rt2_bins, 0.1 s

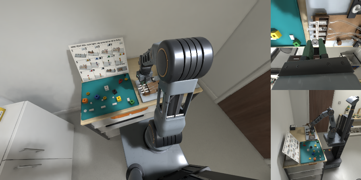R 421 -46 131, 0 1 -100, 15 -99 -1, 19. Base. Camera 8 145 682, 54 -17 -82, -30 -95 0

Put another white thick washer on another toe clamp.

0 118 109 129 128 127 132 254 128 128 128
